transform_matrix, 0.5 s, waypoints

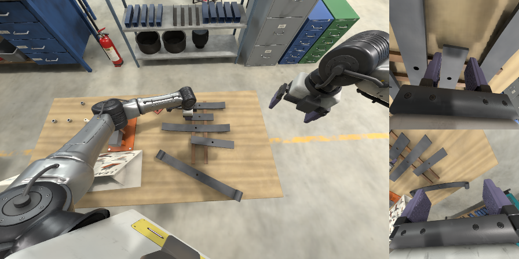R 530 -130 1237, 0 0 -100, 0 -100 0, 94. L 541 237 869, 0 0 -100, 89 45 0, 43. Base. Camera 211 26 1595, 33 17 -93, 46 -89 0
right matrix: 1.000 0.000 0.000 0.530 0.000 -1.000 0.000 -0.130 0.000 0.000 -1.000 1.237; gripper: 0.094
left matrix: -0.452 0.892 -0.001 0.541 0.892 0.452 0.002 0.237 0.003 0.000 -1.000 0.869; gripper: 0.043
base: 0.000 0.000 0.000

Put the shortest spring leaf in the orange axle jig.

left matrix: -0.452 0.892 0.002 0.541 0.892 0.452 0.002 0.238 0.001 0.003 -1.000 0.844; gripper: 0.056
